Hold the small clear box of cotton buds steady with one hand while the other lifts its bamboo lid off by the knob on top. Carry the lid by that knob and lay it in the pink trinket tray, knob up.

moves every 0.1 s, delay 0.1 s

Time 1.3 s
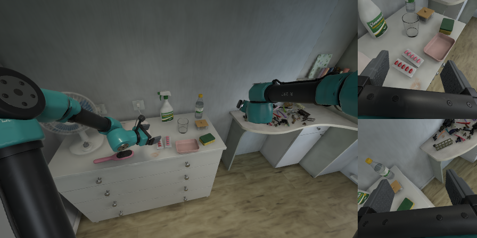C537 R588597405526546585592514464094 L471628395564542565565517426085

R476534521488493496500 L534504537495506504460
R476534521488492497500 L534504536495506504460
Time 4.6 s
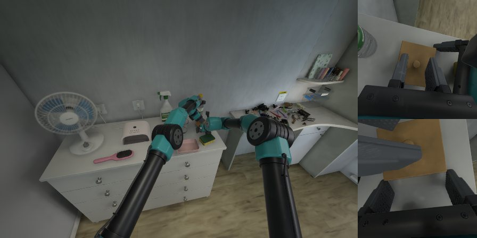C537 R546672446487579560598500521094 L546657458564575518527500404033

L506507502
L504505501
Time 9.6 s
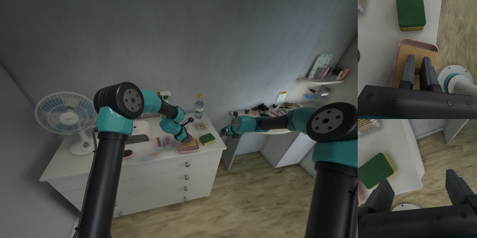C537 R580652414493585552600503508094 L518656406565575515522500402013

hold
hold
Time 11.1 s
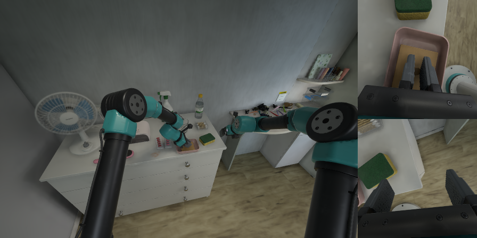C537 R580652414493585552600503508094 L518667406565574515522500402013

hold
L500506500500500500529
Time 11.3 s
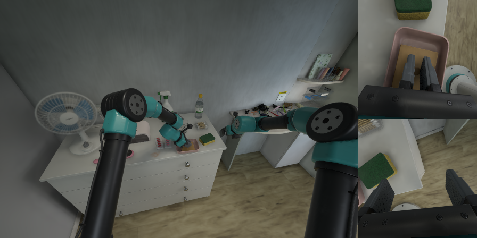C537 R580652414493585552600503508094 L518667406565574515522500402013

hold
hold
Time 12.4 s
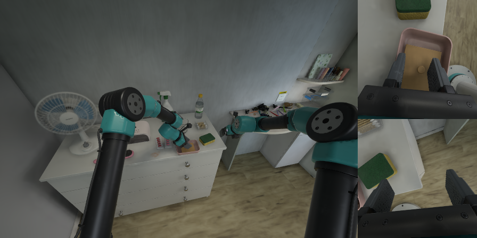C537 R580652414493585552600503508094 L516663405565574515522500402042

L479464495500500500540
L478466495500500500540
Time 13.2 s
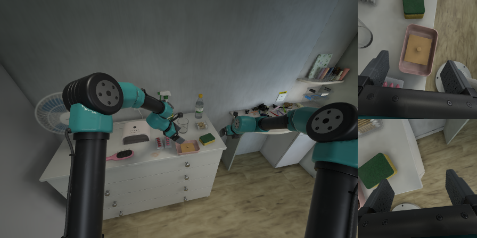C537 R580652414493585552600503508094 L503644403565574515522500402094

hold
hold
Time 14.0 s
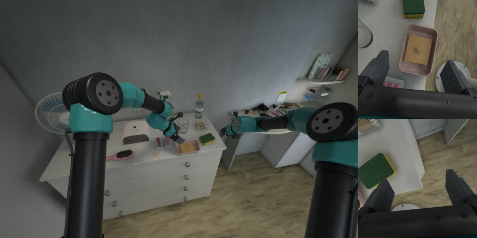C537 R580652414493585552600503508094 L503644403565574515522500402094

done
